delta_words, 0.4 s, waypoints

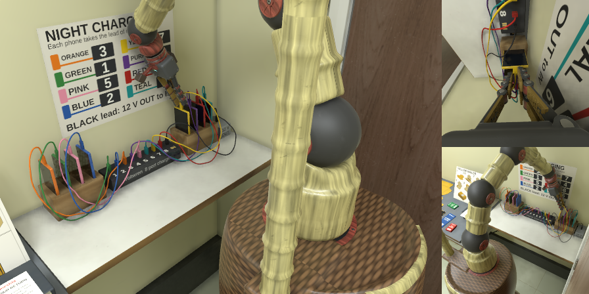R -132 500 1160, 30 89 34, -72 -2 70, 11. Base. Camera 695, 0 51 86, 100 0 0

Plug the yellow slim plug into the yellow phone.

R down 3 tipaway 0 open 15 B500500500
